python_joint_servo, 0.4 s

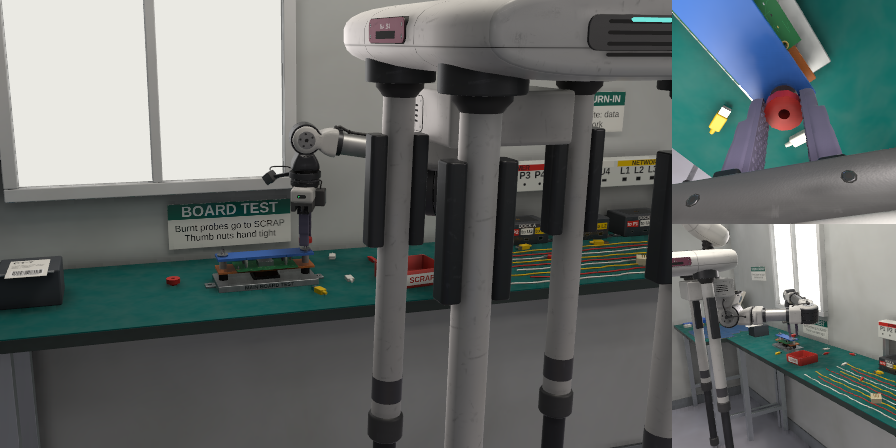R joints 36 86 -82 118 90 -99 -166, 638 164 94, 1 0 -100, 93 -37 1, 27. Torso joints 597. Base. Camera -941 554 520, 93 -27 -23, -28 -96 1
arm.servo_j([0.629, 1.506, -1.423, 2.066, 1.570, -1.731, -2.902])
arm.gripper.move(0.027)
torso.move(0.597)
base.move(0.000, 0.000, 0.000)

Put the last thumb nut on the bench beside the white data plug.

arm.servo_j([0.677, 1.610, -1.407, 2.042, 1.673, -1.704, -2.588])
arm.gripper.move(0.000)
torso.move(0.590)
